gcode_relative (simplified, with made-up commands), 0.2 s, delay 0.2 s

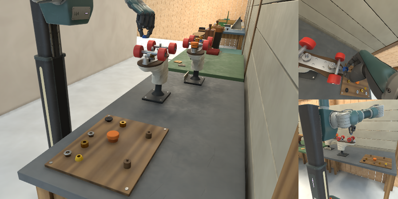R 457 -40 1079, 1 1 -100, 98 -21 0, 5, tips 15 33 124, 15 61 125, 7 45 63, -10 43 55, -22 42 51. Base. Camera 815 -921 1199, -32 86 -40, 93 36 5

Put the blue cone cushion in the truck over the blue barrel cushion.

G91 G1 X7.5 Y43.2 Z-2.2 A-0.1 B0.2 C-0.5 S0.0
